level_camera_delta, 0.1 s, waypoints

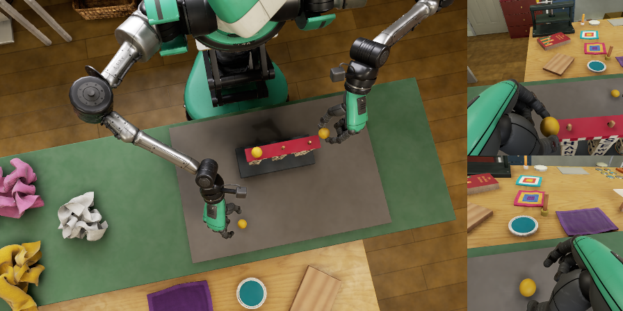R 4 1001 -65, 48 86 -17, -32 0 -95, 35, tips 15 13 124, 15 81 125, 7 43 74, -10 40 66, -21 39 60. L 241 827 175, -45 86 -23, -44 0 90, 13, tips 15 -26 124, 16 -65 125, 7 -44 66, -10 -42 59, -22 -40 53. Base. Camera 1865, 0 99 14, 100 0 0

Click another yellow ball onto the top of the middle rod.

R501503499500500500499t500502500i500499500m500500500r500500499l500500500 L498500499500500500487t501495499i501504499m500500500r500500500l500500500 B500500500
